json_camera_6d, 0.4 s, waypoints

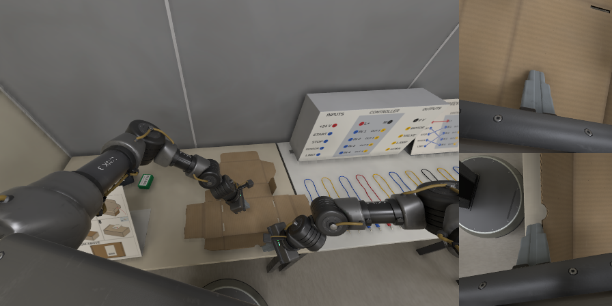R 134 347 642, -41 59 70, -27 -81 52, 0. L 77 236 791, 50 53 68, 10 75 -65, 0. Base. Camera 1543, 0 -67 -74
{"right": {"position": [0.134, 0.347, 0.642], "rotation": [-0.872, -0.019, -0.489, -0.275, -0.808, 0.521], "gripper": 0.000}, "left": {"position": [0.077, 0.236, 0.791], "rotation": [0.860, -0.396, -0.323, 0.099, 0.749, -0.655], "gripper": 0.000}, "base": [0.000, 0.000, 0.000]}

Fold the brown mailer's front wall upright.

{"right": {"position": [0.131, 0.326, 0.645], "rotation": [-0.875, -0.061, -0.479, -0.274, -0.755, 0.596], "gripper": 0.000}, "left": {"position": [0.076, 0.236, 0.793], "rotation": [0.861, -0.396, -0.318, 0.095, 0.741, -0.665], "gripper": 0.010}, "base": [0.000, 0.000, -0.001]}
